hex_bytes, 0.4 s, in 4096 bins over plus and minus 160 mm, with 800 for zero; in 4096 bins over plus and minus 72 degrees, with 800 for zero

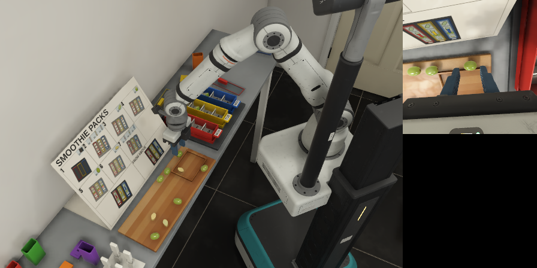R -82 1093 889, 0 100 0, 50 0 86, 37. Base. Camera 2003, 0 75 66, 100 0 0

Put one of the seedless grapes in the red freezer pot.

80880D8487FE8007F2A8C800800800
